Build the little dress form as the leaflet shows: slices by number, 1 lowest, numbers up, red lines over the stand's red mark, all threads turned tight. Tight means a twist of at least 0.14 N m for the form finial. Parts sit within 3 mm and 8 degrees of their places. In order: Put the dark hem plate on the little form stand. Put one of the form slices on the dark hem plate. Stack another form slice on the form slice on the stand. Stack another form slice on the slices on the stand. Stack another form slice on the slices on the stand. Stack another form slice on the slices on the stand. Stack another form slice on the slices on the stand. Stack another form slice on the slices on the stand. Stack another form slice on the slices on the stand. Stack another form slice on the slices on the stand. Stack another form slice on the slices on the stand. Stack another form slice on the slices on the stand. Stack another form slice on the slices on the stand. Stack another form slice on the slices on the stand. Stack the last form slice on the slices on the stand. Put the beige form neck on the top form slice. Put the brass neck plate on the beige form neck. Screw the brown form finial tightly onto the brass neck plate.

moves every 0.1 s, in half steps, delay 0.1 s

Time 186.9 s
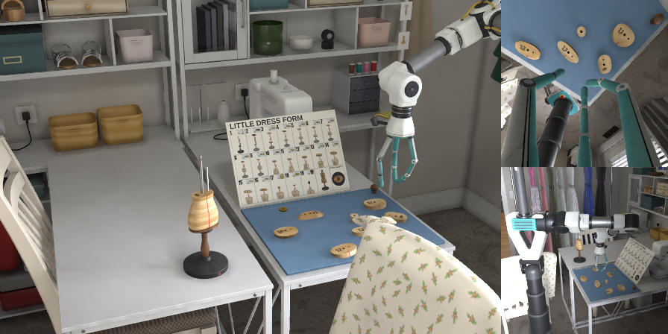C523 R604689666500600500589500545035t500446705i507504700m492504700e673575703

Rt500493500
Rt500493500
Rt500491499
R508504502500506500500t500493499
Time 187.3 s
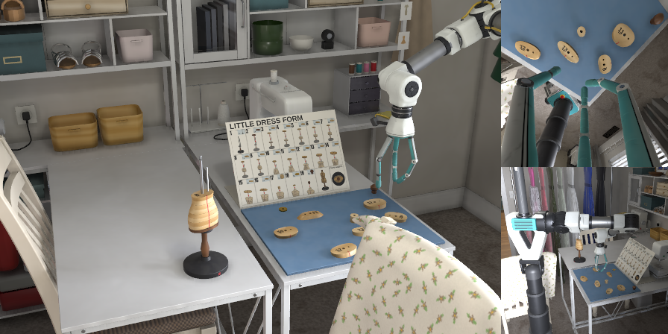C523 R604689666500600500589500545040t500438705i507504700m492504700e673575703

R518516510500516500500t500494499
R532538524500532500500t500494499
R549560539500548500500t500495499
R562584555500566500500t500496499
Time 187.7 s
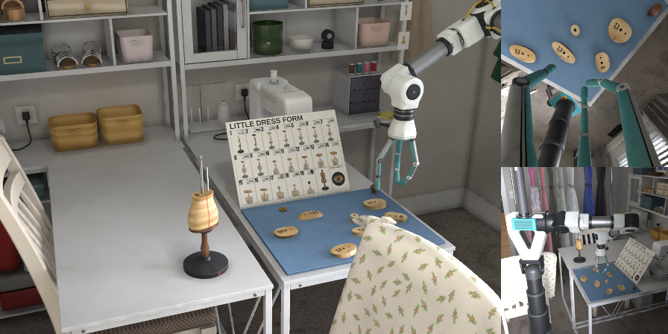C523 R607693669500600500594500535047t500427704i507504700m492504700e674574703

R573606565500582500500t500496498
R567614559500586500500t500496498
R556614545500582500500t500495498
R536596526501566502500t500494498
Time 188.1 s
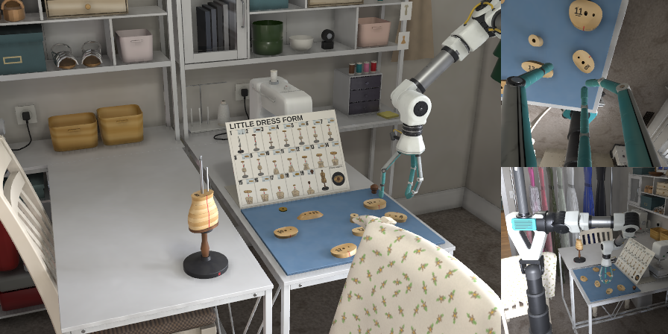C523 R617710678500600500600500493051t500422702i507504700m492504700e676574703

R521574515503548501500t500494498
R509546503503530501500
hold
R502508496500506500500
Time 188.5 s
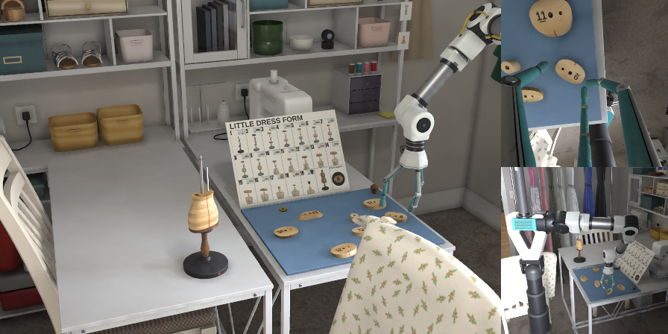C523 R620722681500600500594500467055t500415699i507504700m492504700e673579703

hold
hold
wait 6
R503508498500498500500
R504520499
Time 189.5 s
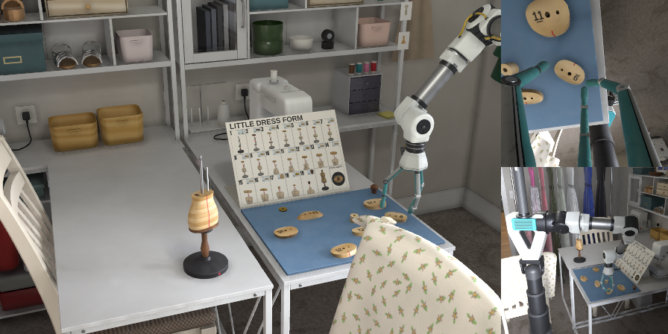C523 R620722681500600500594500465055t500415699i507504700m492504700e672580703

R504532499
R503536498
R501532497
R501524497
